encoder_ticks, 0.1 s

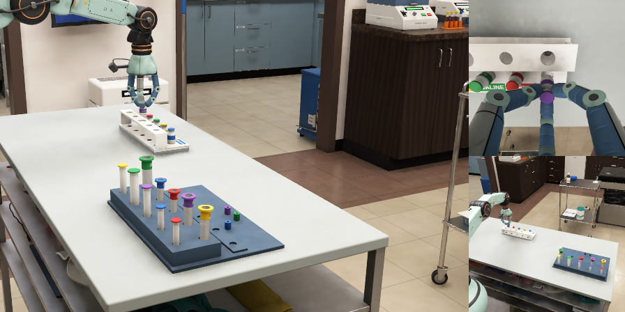R joints -11 65 34 -1 74 -49, 683 133 85, 1 1 -100, 50 87 1, 13, tips 0 -14 146, 13 7 146, -12 7 146. Torso joints 302. Base. Camera -1 -1670 540, 46 83 -31, 88 -48 2
1926,2793,2440,2040,2888,1488,13,0,-14,146,13,7,146,-12,7,146,302,0,0,2048

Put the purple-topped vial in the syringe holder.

1924,2799,2446,2034,2875,1492,1,0,-5,142,3,1,141,-2,1,141,302,0,0,2048
